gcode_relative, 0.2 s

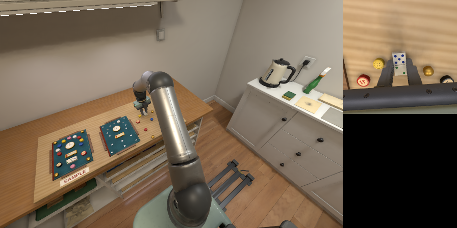R 664 -96 32, 0 0 -100, 16 -99 0, 23. Base. Camera 0 105 700, 58 -39 -72, -56 -83 0

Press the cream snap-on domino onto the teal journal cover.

G91 G1 X0.0 Y0.0 Z0.0 A0.0 B0.0 C0.0 S0.1
